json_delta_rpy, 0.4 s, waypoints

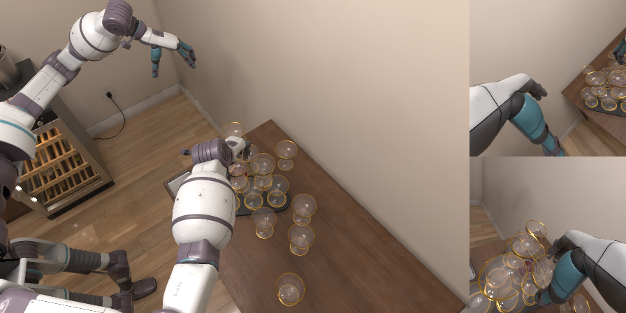R 723 57 246, 1 0 -100, 70 71 0, 79, tips 22 8 153, 30 107 155, 6 107 155. L 621 446 405, 0 0 -100, -100 0 0, 119, tips 21 13 152, 30 -130 154, 6 -130 154. Camera 644 -530 1123, 8 58 -81, 95 -29 -11

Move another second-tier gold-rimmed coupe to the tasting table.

{"right": {"position": {"x": -38.1, "y": -87.2, "z": 23.4}, "rotation": {"roll": 0.1, "pitch": -0.2, "yaw": -11.6}, "grip": 0.53, "thumb": {"thumb_x": 0.6, "thumb_y": 12.1, "thumb_z": -0.1}, "index": {"index_x": -0.3, "index_y": -9.1, "index_z": -0.1}, "middle": {"middle_x": 0.1, "middle_y": -4.8, "middle_z": -0.3}}, "left": {"position": {"x": -0.8, "y": -0.8, "z": 0.5}}}
